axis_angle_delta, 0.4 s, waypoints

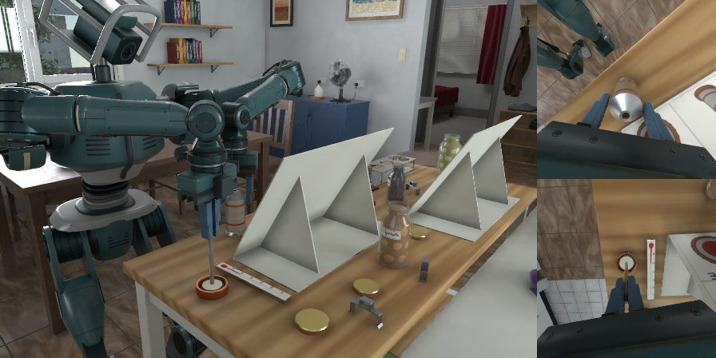R 524 2 130, 0 0 -100, -30 95 -1, 7. L 333 191 93, 0 -1 -100, 71 70 0, 58. Base. Camera 1125 -355 457, -73 61 -31, 64 77 1

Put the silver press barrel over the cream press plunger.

right position: 0.0 0.0 -0.1; rotation: 0.44 0.23 0.87 0.7; gripper: 0.0
left position: 0.0 0.0 0.1; rotation: 0.88 -0.30 -0.37 0.5; gripper: 4.3
base: 0.0 0.0 0.0
